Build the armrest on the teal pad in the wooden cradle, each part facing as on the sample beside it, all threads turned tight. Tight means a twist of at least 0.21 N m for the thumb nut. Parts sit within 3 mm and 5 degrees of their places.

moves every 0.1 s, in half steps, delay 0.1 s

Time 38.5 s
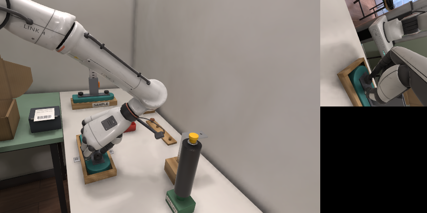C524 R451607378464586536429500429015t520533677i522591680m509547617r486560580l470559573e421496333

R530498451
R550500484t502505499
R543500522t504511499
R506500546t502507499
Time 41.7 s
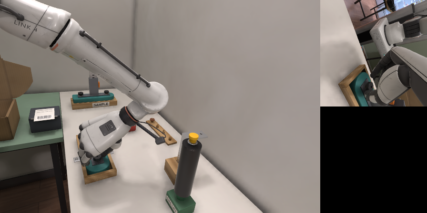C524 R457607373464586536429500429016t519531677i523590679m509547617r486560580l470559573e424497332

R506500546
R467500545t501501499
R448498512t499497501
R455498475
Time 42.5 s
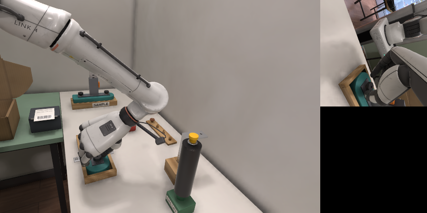C524 R457608373464586536429500429017t519531677i522591680m509547617r486560580l470559573e424497332

R506500546t502506499
R466500544t500501500
R448498512t499498500
R455498475i500497499
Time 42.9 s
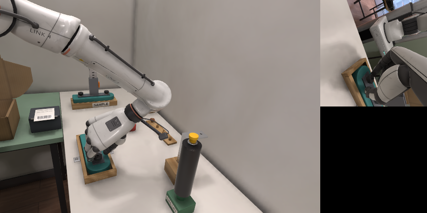C524 R453608380463586535429499429013t521535676i523591680m509547617r486560580l470559573e423498335

R493498449t499498500
R531498453
R550500484t502505500
R543500522t504510499
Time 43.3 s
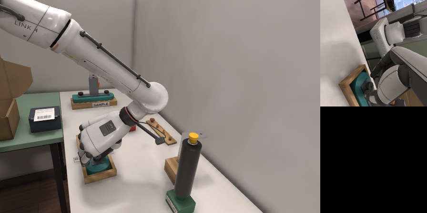C524 R457608373464586536429500429017t519531677i523590679m509547617r486560580l470559573e424497332

R506500546
R467500545t500501500
R448498512t499497500i500498500
R455498475i500498500
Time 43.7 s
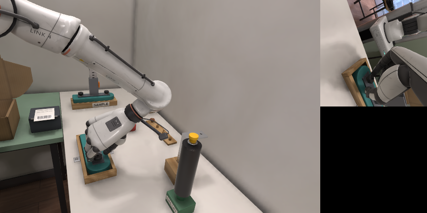C524 R453608380463586535429499429013t521535676i523591679m509547617r486560580l470559573e423498335

R493498449
R530498451
R550498484t503505500
R543498522t504510500
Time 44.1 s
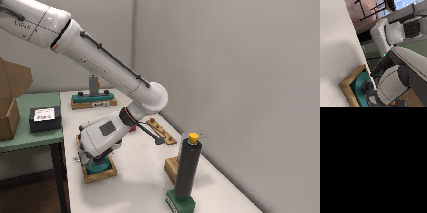C524 R457608373464586536429500429018t519530677i523592680m509547617r486560580l470559573e424497332

R506500546t502507500
R467500545t500501500
R448500512t499498500
R456498474t499497500
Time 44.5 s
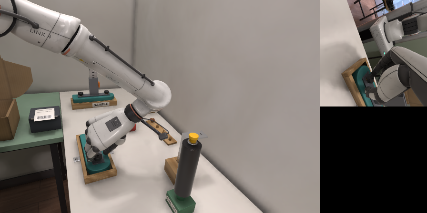C524 R453608380463586535429499429014t521535677i523592680m509547617r486560580l470559573e423498335

R493498449t499498500
R530498451t500499500
R550498484t502504499
R545498521t505510499
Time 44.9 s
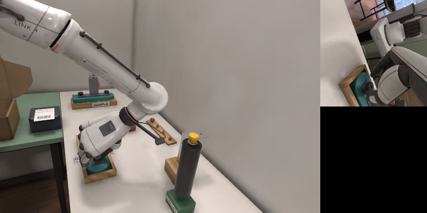C524 R457608373464586536429500429018t519530677i523592680m509547617r486560580l470559573e424497332

R508500545t502506499
R467500545t500501500
R447500513t499498500i500499500
R456498474
